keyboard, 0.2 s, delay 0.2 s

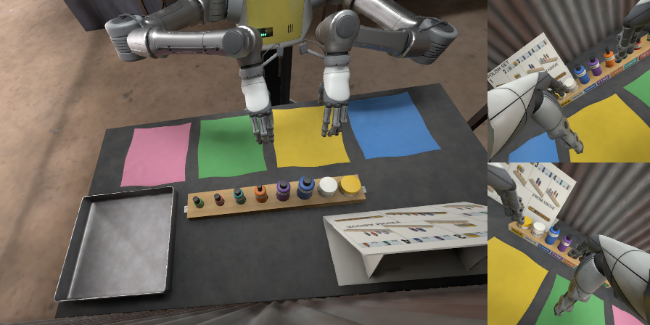R -1 586 467, 8 100 0, 7 0 -100, 104, tips 9 -10 133, 24 109 136, 7 113 135, -11 113 131. L 169 587 476, -8 100 -1, -7 0 100, 104, tips 9 10 133, 25 -112 135, 7 -113 136, -11 -113 132. Base. Camera 759, -11 86 49, 99 12 0

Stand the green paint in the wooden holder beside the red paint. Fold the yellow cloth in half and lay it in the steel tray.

R> d1 w1 x1 L> d1 w1 x1 B -19 23 -0.1
